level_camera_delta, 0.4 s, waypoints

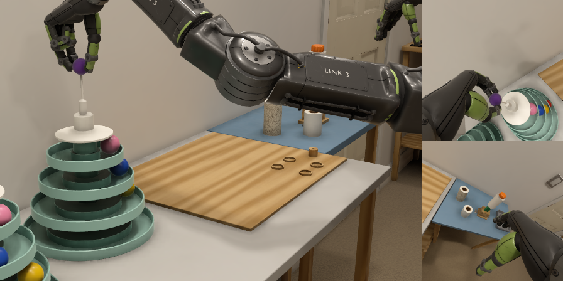R 493 248 1673, 0 100 0, -64 0 76, 96, tips 15 -12 123, 21 106 124, 4 106 125, -13 107 122, -28 104 102. L -234 215 1120, 1 100 0, 85 -1 -53, 23, tips 15 -27 124, 24 -65 126, 6 -64 125, -10 -41 58, -21 -40 53. Base. Camera 543, 0 30 95, 100 -1 0

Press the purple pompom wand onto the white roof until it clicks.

R500500500 L500491500500500500486t502483495i498510497m500507497r500500499l500499499 B500500500
